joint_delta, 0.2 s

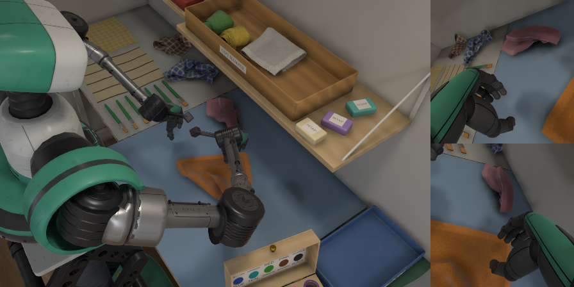R joints 65 23 -91 81 49 -41 29, 508 34 68, 0 -1 -100, 74 68 -1, 40, tips 15 20 124, 21 74 125, 4 74 126, -13 75 122, -27 77 110. L joints 72 51 -105 120 28 -88 120, 403 197 96, 0 0 -100, -78 -62 0, 41, tips 15 -19 124, 21 -75 126, 4 -75 125, -12 -76 122, -28 -77 109. Torso joints 348. Base. Camera -26 -653 1092, 38 55 -75, 83 -56 1

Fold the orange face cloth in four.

R521491487442655546295501t500500500i500499500m500500500r500500500l500500500 L477448508476502464542499t500500500i500500500m500500500r500500500l500499500
